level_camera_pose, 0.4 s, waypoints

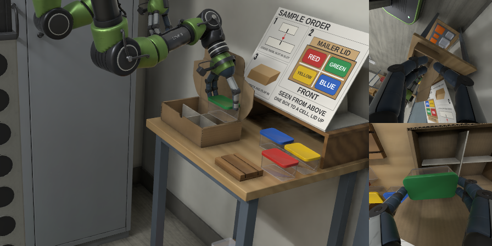R 161 575 1618, 15 98 9, -56 0 83, 97, tips 0 -56 146, 12 58 147, -12 58 147. L -44 469 1904, 19 91 -37, 60 19 78, 10, tips 0 14 145, 12 -13 146, -12 -13 146. Base. Camera 706, 3 38 93, 100 -7 0
R540644654515598509444500583097t500500500i500500500m500500500 L489617726519591463560519578010t500500500i500500500m500500500 B500500500

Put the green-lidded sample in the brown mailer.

R537644662515598509447500585082t500511501i500489501m500489501
